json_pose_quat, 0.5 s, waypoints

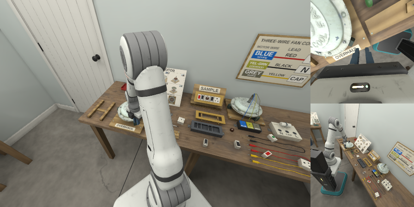R 474 -85 79, 2 0 -100, -96 -29 -2, 18. Base. Head -35 43. Camera -8 103 706, 60 -42 -68, -57 -82 0
{"arm": {"position": [0.474, -0.085, 0.079], "rotation": [0.005, -0.804, 0.595, -0.006], "gripper": 0.018}, "base": [0.000, 0.000, 0.000], "head": [-0.607, 0.744]}

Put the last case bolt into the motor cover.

{"arm": {"position": [0.340, -0.236, 0.036], "rotation": [0.000, -0.899, 0.438, -0.004]}}
